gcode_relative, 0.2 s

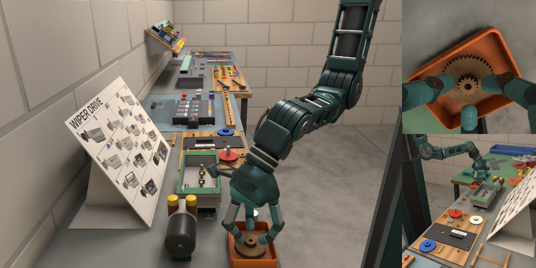R 230 372 893, -1 0 -100, -63 -77 0, 32, tips 0 -26 152, 20 12 152, -21 12 152. Base. Camera 124 873 1329, 36 -85 -39, -92 -39 -2

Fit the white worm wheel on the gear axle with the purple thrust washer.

G91 G1 X4.6 Y-4.3 Z42.1 A0.1 B0.0 C-0.5 S0.8
M100 (thumb) 0.0 6.0 -2.7
M100 (index) -7.2 -4.3 -4.2
M100 (middle) 7.9 -4.3 -4.2
